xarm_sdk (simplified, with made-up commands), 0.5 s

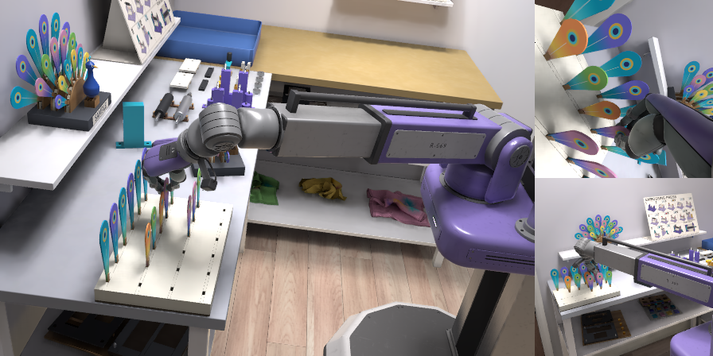R 742 245 77, -1 -51 -86, 100 8 -5, 1, tips 15 41 122, 24 58 122, 6 55 123, -9 32 78, -18 32 70. Base. Camera 535 1206 698, 1 -86 -51, -99 -7 11
arm.set_servo_cartesian([741.7, 244.5, 76.8, -176.5, 30.3, 96.2])
arm.set_gripper_position(8)
arm.move_thumb(15.0, 40.7, 122.3)
arm.move_index(23.5, 57.7, 121.6)
arm.move_middle(6.3, 55.5, 122.8)
arm.move_ring(-9.0, 31.6, 78.0)
arm.move_little(-18.2, 31.7, 69.8)
base.move(0.0, 0.0, 0.0)

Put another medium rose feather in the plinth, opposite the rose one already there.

arm.set_servo_cartesian([741.8, 244.5, 77.3, -176.5, 30.2, 96.2])
arm.set_gripper_position(21)
arm.move_thumb(15.0, 40.7, 121.3)
arm.move_index(23.5, 59.4, 121.8)
arm.move_middle(6.4, 55.9, 123.1)
arm.move_ring(-9.1, 31.4, 77.5)
arm.move_little(-17.9, 32.0, 70.5)
base.move(0.1, -0.1, 0.0)
